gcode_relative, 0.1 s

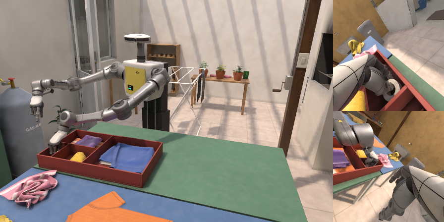R 729 -304 998, 7 8 -99, 65 75 11, 60, tips 10 -1 134, 16 104 136, 7 47 80, -11 44 71. L 766 -45 836, -6 -1 -100, -98 -19 6, 5, tips 17 -39 135, 25 -60 136, 6 -62 136, -11 -56 131. Base. Camera 1356 1266 1595, -74 -58 -34, -62 78 2

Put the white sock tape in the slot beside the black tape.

T1 G91 G1 X0.0 Y0.0 Z0.0 A0.0 B0.0 C0.0 S60.0
T2 G91 G1 X0.3 Y0.4 Z-0.3 A0.0 B0.0 C0.0 S0.0
